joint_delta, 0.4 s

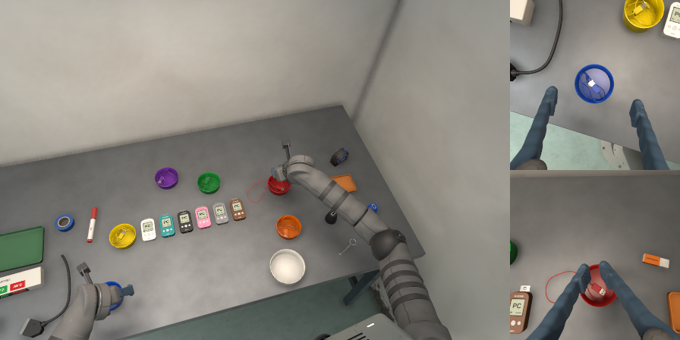R joints 66 13 -63 66 64 -81 -130, 771 -49 95, 56 14 -82, 32 -94 6, 16. L joints 109 108 -118 131 -144 90 18, 351 527 96, 30 17 -94, 30 -95 -7, 124. Camera 19 162 1227, 56 -9 -83, -10 -99 4

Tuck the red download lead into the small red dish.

R498502500504494506502577
